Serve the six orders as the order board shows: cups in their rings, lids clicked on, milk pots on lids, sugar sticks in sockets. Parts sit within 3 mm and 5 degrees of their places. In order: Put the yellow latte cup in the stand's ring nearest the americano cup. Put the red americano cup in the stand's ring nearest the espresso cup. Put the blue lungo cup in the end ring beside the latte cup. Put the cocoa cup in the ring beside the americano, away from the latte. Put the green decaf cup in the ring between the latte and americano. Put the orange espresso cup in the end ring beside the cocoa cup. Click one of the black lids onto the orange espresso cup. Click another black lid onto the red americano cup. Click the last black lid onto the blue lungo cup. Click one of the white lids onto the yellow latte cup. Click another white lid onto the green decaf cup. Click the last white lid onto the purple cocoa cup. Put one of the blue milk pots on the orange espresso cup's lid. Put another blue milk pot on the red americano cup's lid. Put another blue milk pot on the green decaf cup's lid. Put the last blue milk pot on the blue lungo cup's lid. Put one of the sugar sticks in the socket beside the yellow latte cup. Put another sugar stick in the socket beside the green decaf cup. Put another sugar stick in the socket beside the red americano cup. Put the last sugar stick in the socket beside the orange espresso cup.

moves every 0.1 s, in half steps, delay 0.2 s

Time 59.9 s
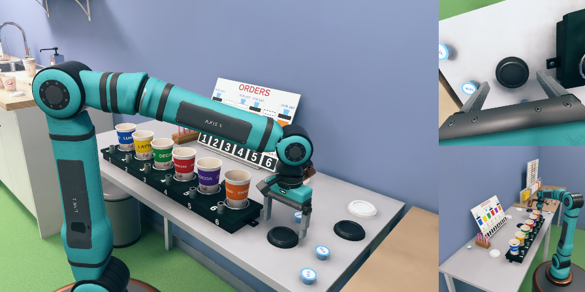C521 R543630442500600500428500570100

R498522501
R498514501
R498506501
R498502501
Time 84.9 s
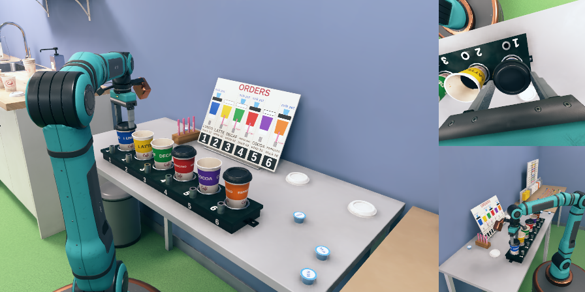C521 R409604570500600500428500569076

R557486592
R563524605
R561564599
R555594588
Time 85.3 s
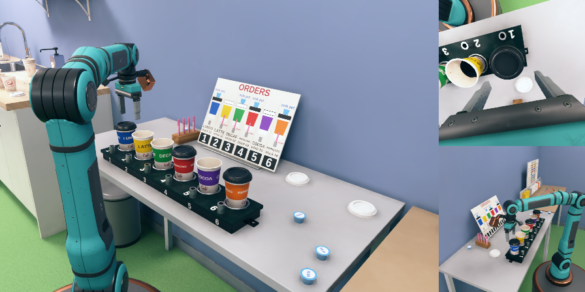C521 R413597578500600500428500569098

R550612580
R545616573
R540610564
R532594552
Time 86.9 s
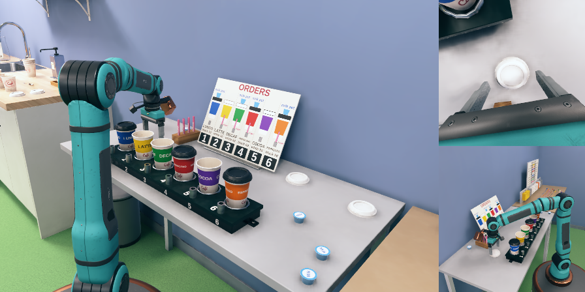C521 R429632603500600500428500569098

R499516498
hold
hold
hold
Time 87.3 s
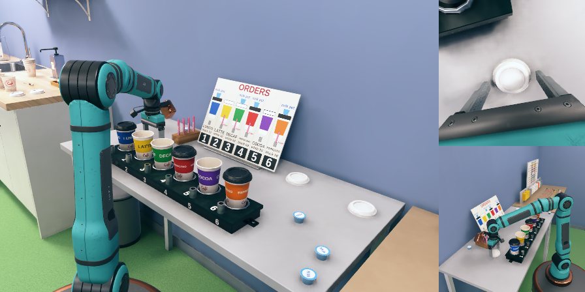C521 R429636603500600500428500569098

R499498498500500500467
hold
hold
hold
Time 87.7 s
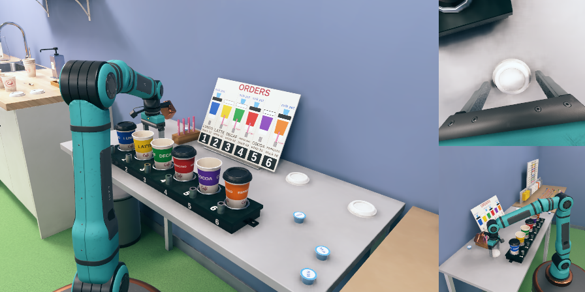C521 R429636603500600500428500569085

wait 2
R499486496
R499468496502500499490
R498438490
R498408477
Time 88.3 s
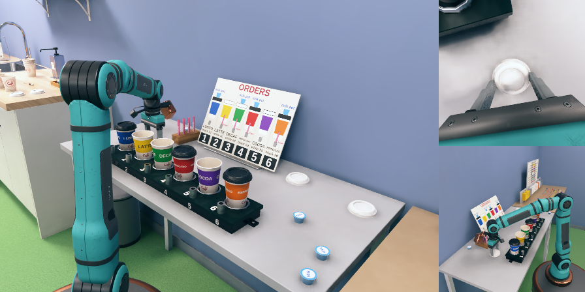C521 R429635603500600500428500569070

R498386460500500500500
R498376441
R500374430500500500504
R500376423
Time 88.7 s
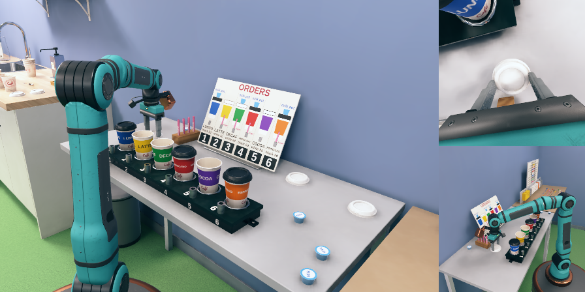C521 R429622600500600501428500569069

R501382415
R500396404
R500420387
R501448372
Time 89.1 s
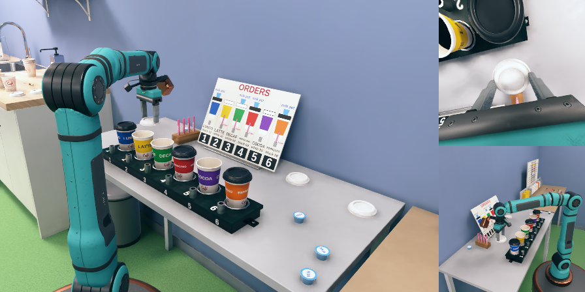C521 R429603588500600501428499569069

R501474361
R502492357
R500500364
R500506381
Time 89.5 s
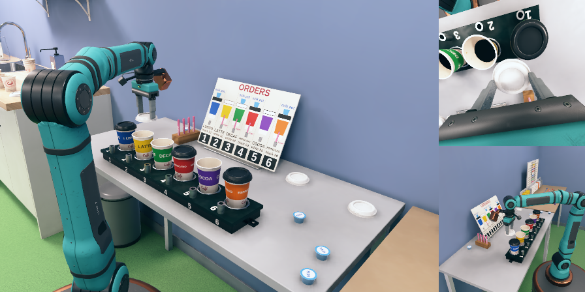C521 R429595569500600501428499570069

R500514411
R500522447
R499524475
hold
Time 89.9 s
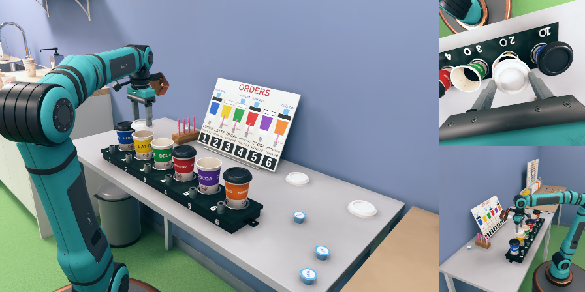C521 R430597551500600501428499570069

hold
hold
hold
hold
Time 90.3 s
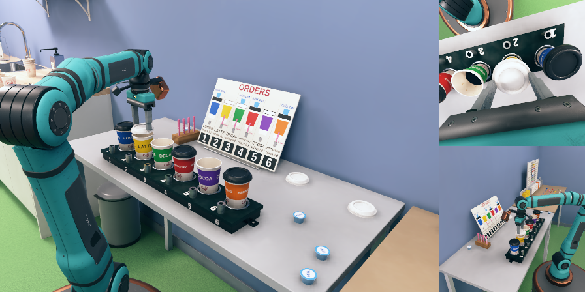C521 R430599549500600500428500569069

hold
hold
R497500499
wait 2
R498510501
R498522501
R500530500
R500532500
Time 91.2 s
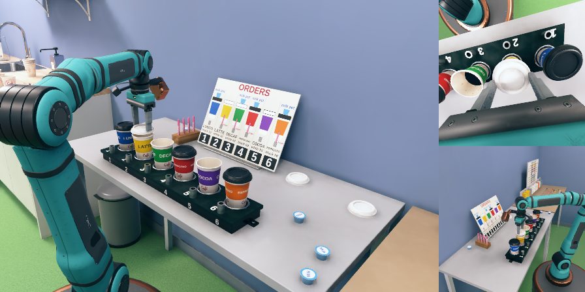C521 R430600550500600500428500569069

R499528498
R497526499
R497528499
R497528499
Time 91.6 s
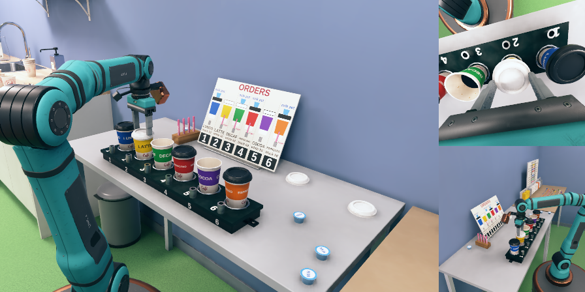C521 R430604550500600501428500569069

R497518499
R497508499
R497504499498500501500
hold
hold
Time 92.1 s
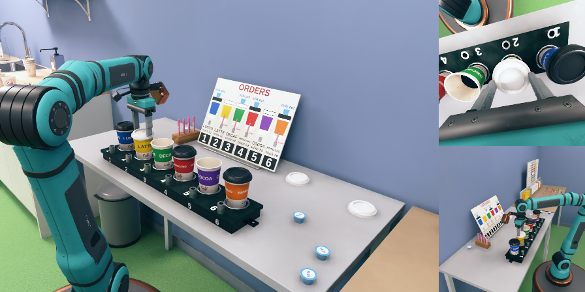C521 R430604550500600501428500569069

hold
R497502499
R497498499
hold
R497498499500500500510
R497498499500500500507
hold
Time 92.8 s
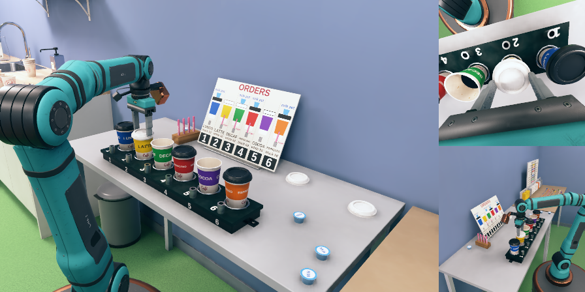C521 R430604550500600500428500569069

hold
R499494498
R499478498
R506460498500498500500
R533444492500490500500
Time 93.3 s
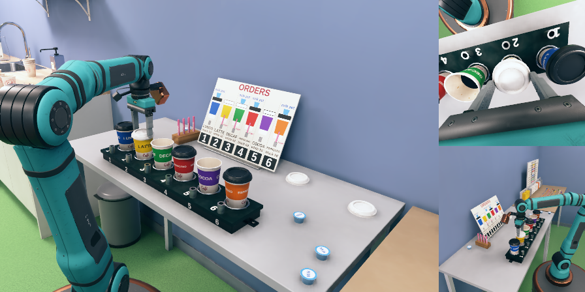C521 R430604550500600500428500569076

R568442488500478500522
R606456481500466500500
R630474477500458500500
R644488474499454498500
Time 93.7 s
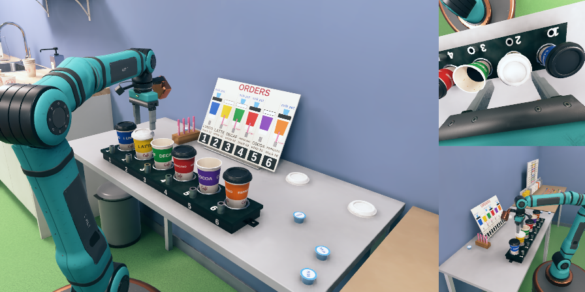C521 R434597549500600500425500566091

R650494474499452498500
R652498473499452498500
R654498472499450498500
R654498472499450498500
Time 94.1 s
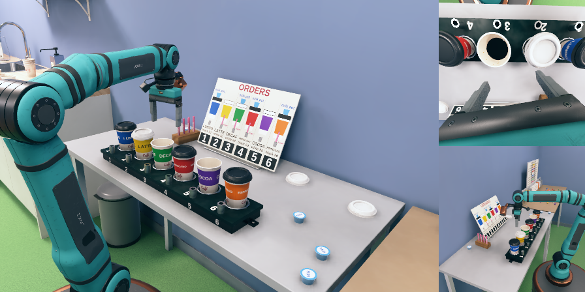C521 R455594546499600500412499547098

R654498472499450498500
R654498472499452498500
R654498472501452497500
R654500472499452498500
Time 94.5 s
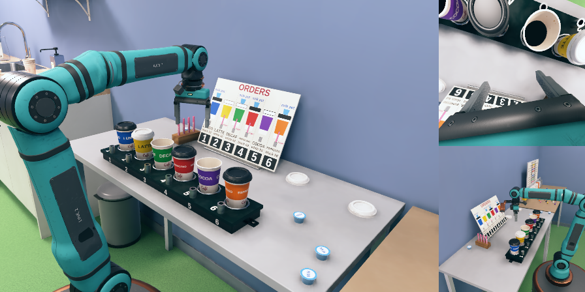C521 R479594542499600500402499522098

R654498472499450498500
R654500472499450498500
R654500472499450498500
R654498472499452498500
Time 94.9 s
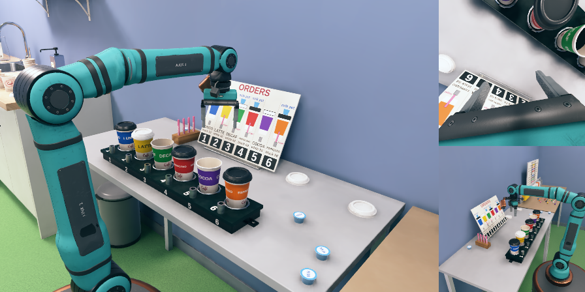C521 R503594538499600500400499496098

R654498472499452496500
R654498474499452496500
R652502473499452498500
R648520474499452498500
